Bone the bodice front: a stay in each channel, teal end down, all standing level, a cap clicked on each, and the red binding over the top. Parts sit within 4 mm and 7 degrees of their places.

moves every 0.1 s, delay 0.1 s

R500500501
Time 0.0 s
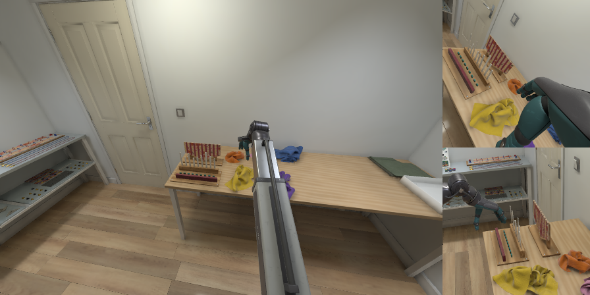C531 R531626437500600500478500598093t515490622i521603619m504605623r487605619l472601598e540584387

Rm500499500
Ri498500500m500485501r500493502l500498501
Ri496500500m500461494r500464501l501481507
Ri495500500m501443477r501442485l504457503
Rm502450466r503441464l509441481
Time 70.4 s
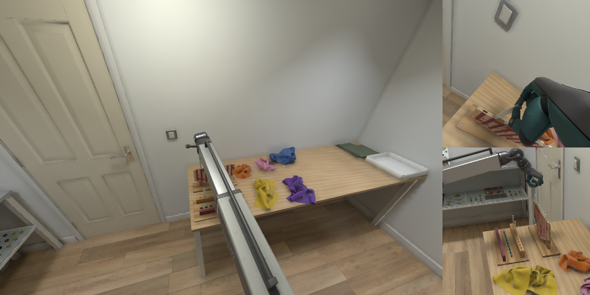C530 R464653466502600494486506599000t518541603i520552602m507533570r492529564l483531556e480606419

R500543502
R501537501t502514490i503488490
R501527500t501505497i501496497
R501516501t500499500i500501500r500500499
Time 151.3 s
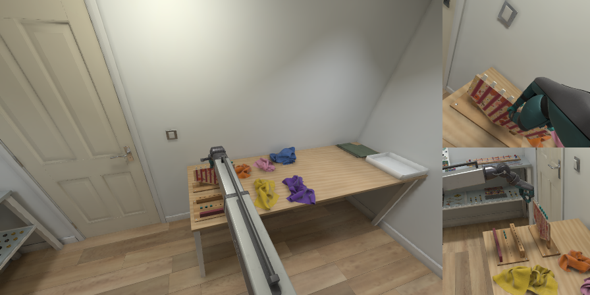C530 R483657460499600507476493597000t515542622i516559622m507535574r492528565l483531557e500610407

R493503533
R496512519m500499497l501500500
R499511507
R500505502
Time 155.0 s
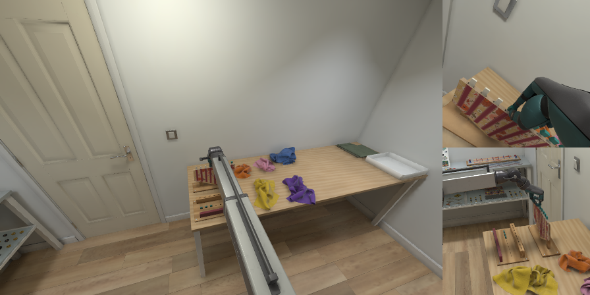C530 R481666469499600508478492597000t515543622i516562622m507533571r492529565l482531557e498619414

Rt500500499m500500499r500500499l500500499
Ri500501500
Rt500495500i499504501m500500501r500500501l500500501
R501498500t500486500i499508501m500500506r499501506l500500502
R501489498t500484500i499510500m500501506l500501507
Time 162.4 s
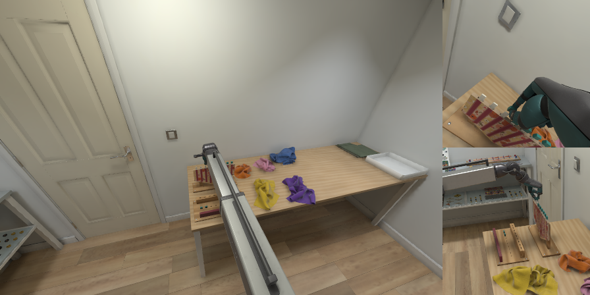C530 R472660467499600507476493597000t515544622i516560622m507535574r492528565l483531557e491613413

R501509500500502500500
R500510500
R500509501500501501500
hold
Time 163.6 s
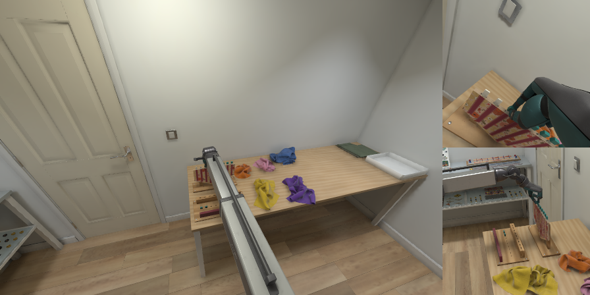C530 R472666467498600507478493597000t515544622i516559622m507534573r492529565l483531557e491618413

R500509500
Rt506536478
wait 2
R501503501500500500500t503519491i503480493m500499499r500500499
R501499500t500501500i500501500m500500501r500500501l501500500
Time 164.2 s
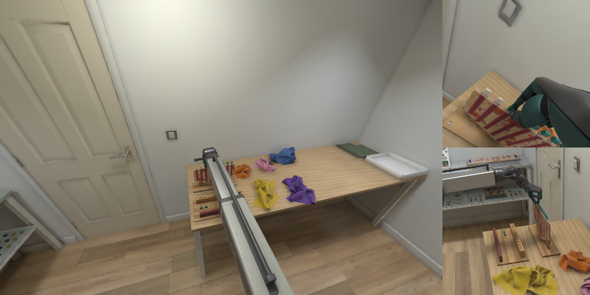C530 R472667467498600508478492597000t515545622i516560622m506534573r492529564l483531557e491619413

R501499500t500499500m501500500r499500500l500500499
Rm500500499r500500499l499500500
Rt500500499i500499500m500500499r500500499l500500501
Rt500500499i500500501l500500501
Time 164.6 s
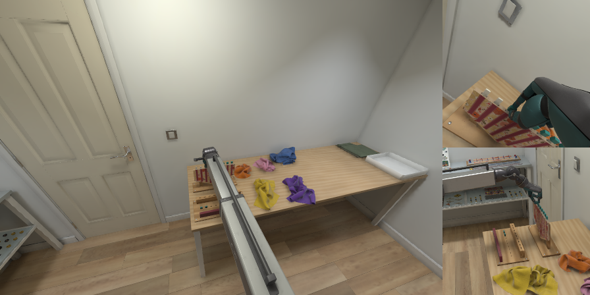C530 R472666467498600508478492597000t515543623i516563622m506535573r492529564l482531556e491618412

Rt500495499i500503500m500500501r500500501l501500501
R500498500t500487499i499508500m500501503r500500503l501500505
R501489498t500484500i499510501m500501510r500499506l501499507
R502481493t499495500i499501500m500500508r499501509l500501508
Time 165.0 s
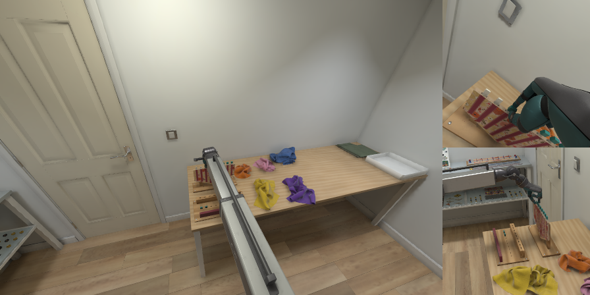C530 R472665466498600508478492597002t515535622i516568623m506535575r492529567l483530560e491617412

R503483477500499500500t500500501m500501505l500501505
R504491461500498500500t500502500i500495499m500501503r499502505l500501503
R505505455500498500500i500497500m500501503r500501503l500501502
R504517456499498500500i500497500r500501503l500501502
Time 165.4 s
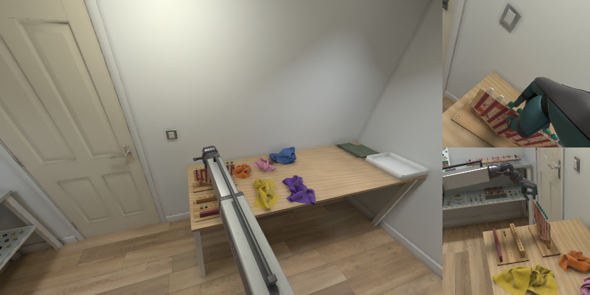C530 R473660454498600508477491597005t515531622i515566623m506536583r491531576l482531566e493614397

R503527460m500500502l500501504
R503534464i500498500m500500502l500501504
R502537467m500500502
R502537467
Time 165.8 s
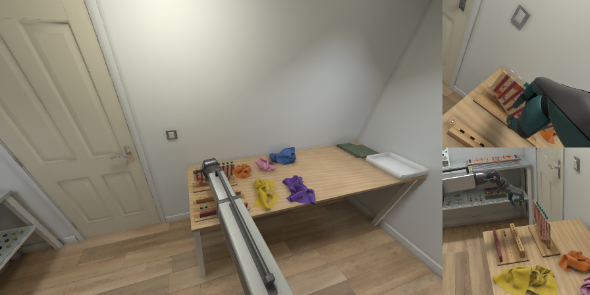C530 R475673436498600508475492597003t515531622i515564622m506536586r491531578l482532570e495626381

R503537467
R502537468
R501539473
R501539480
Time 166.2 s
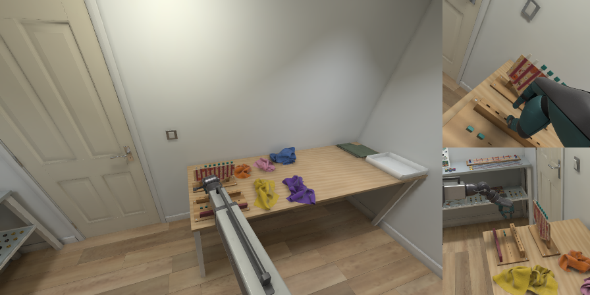C530 R475689422498600508475492597003t515531622i515564622m506536587r491531579l482532570e496640368

R501533489
R501522497
R501512500
hold
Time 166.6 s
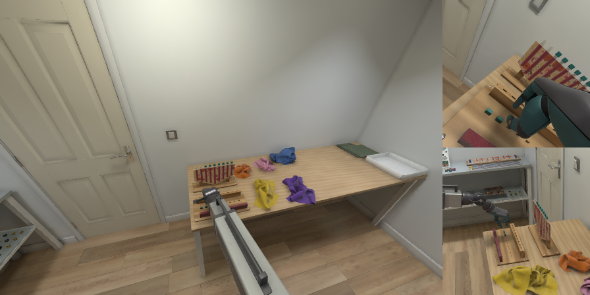C530 R475702417498600508475492597003t515531622i515564622m506536587r491531579l482532570e496648365

hold
hold
hold
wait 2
R501507501
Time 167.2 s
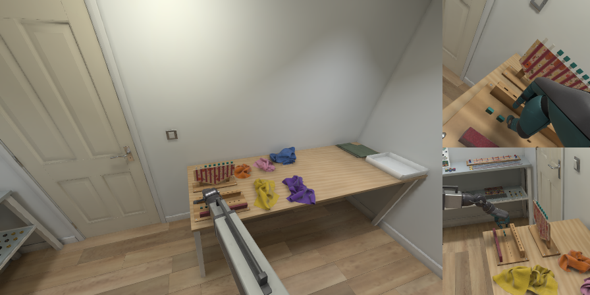C530 R475702417498600507475492597003t515531622i515564622m506536587r491531579l482532570e496648365

R501516501500500499500
R501522501
R501523501t500501500i500498500
R501520501t500504500i501495499
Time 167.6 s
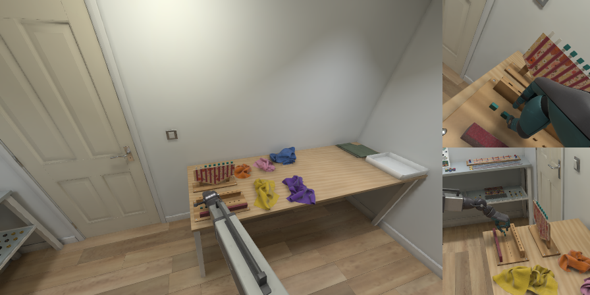C530 R476711418499600508475492597003t515532622i516563622m506536587r491531579l482532570e496655366

R501515500
R501507499t500504500
R501502498t500504500i499503501
Rt500504500i499504501
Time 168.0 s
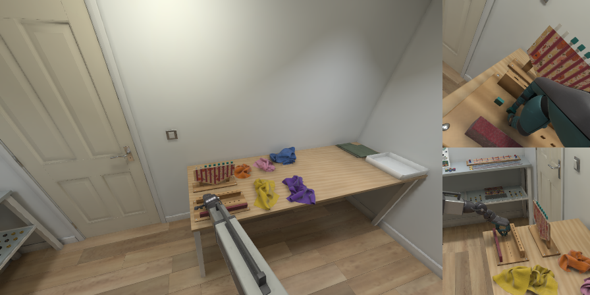C530 R476715417499600508475492597000t515536622i516560622m506536587r491531579l482532570e496659365

Rt500504500
Rt500504500i501498500
Rt500504500i501496499
Rt500505500i501495499
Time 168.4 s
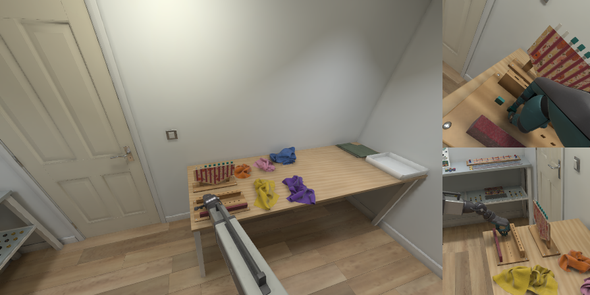C530 R476715417499600508475492597000t516539622i516561622m506536587r491531579l482532570e496659365

hold
Rt500508496i500496499m500499499r500500499
Rt502522488i503482494m500498496r500499496l501500497
Rt505533479i506469486l501499496
